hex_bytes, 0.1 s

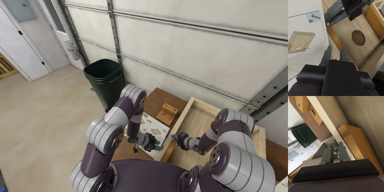R 219 773 314, -41 75 52, 29 65 -71, 22. L 96 742 249, 72 69 -1, 18 -20 -96, 31. Base. Camera 926, 0 73 69, 100 0 0

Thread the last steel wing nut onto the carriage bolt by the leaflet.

8018087F47F57FD819E75800800800800800800AC0800800800
